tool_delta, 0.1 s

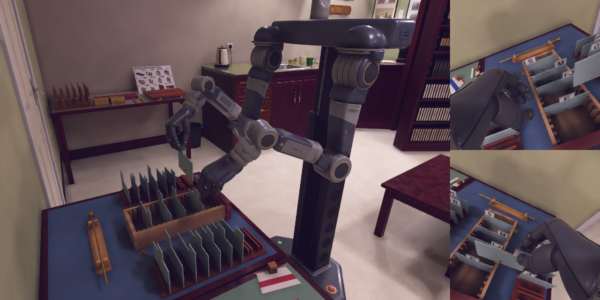R -151 379 914, 10 96 -27, -88 -4 -47, 0, tips 15 40 124, 24 52 126, 7 53 125, -10 43 56, -22 41 51. L -42 451 750, -22 94 28, 85 5 53, 14, tips 15 -32 125, 23 -61 126, 6 -61 125, -10 -40 65, -21 -38 58. Base. Camera 600, 0 39 92, 100 -1 0

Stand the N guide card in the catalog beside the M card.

R530505515500499500500t502515494i498491497m499493497r500500500l500500500 L451503482499499502501t500500500i500500500r500500501l500499501 B500500500
